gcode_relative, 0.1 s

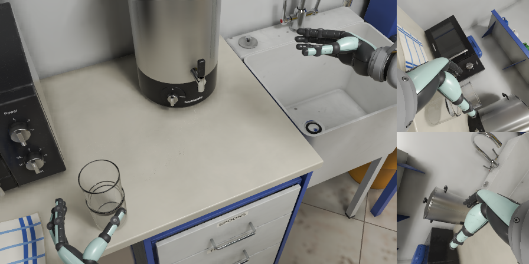R 486 -354 321, 97 23 -4, 20 -92 -34, 96, tips 15 -12 123, 21 106 124, 4 106 125, -13 107 122. L 777 53 147, 21 -96 17, -98 -21 -1, 96, tips 15 12 123, 21 -105 124, 4 -106 126, -13 -107 122. Camera 459 348 822, 22 -61 -76, -94 -35 1

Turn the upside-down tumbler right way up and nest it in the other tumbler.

T2 G91 G1 X-2.9 Y14.3 Z7.6 A3.5 B0.9 C0.0 S96.0
